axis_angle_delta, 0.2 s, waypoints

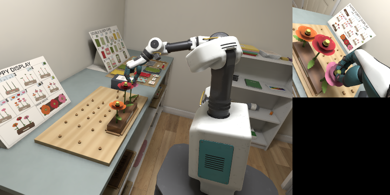R 508 -262 214, 6 3 -100, 78 62 6, 5, tips 15 36 125, 24 58 125, 6 55 125, -10 42 58, -21 41 53. Base. Camera 114 544 618, 30 -82 -49, -91 -40 11

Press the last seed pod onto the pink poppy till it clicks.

position: 0.0 -0.1 -0.4; rotation: 0.88 -0.48 -0.04 0.2; gripper: 0.0; thumb: 0.1 0.7 -0.2; index: -0.1 -0.5 -0.2; middle: 0.0 -0.2 0.0; ring: 0.0 0.0 -0.1; little: 0.0 0.1 0.0
